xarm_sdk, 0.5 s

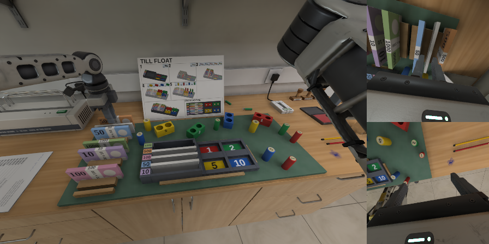R 381 -527 222, 0 0 -100, 0 -100 0, 110. L 570 217 107, 0 0 -100, 100 -1 0, 20. Base. Camera 124 -11 436, 76 -10 -65, -13 -99 0
right.set_servo_cartesian([381.0, -527.0, 221.8, 180.0, 0.0, 0.0])
right.set_gripper_position(850)
left.set_servo_cartesian([570.4, 217.2, 106.6, -179.8, 0.2, 89.3])
left.set_gripper_position(153)
base.move(0.0, 0.0, 0.0)

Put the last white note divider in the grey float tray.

right.set_servo_cartesian([381.0, -527.1, 221.4, 180.0, 0.0, 0.0])
left.set_servo_cartesian([575.4, 224.5, 93.6, -180.1, -0.1, 89.3])
base.move(-0.1, 0.0, 0.0)
